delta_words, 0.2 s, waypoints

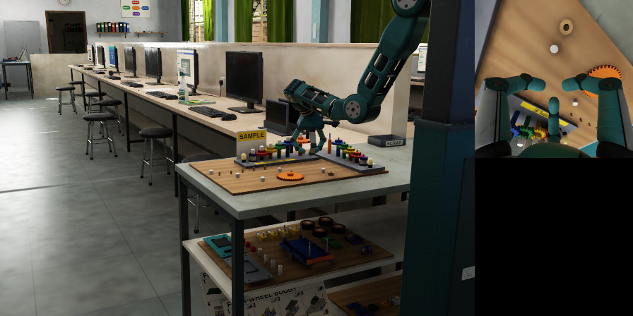R 258 399 1682, 0 100 1, -84 0 -54, 30, tips 0 -23 136, 20 11 137, -20 12 137. Base. Camera 1241, 0 24 97, 100 0 0

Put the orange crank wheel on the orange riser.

R left 36 down 11 near 42 ccw 4 close 1t500500501i501500500m499500500 B500500500
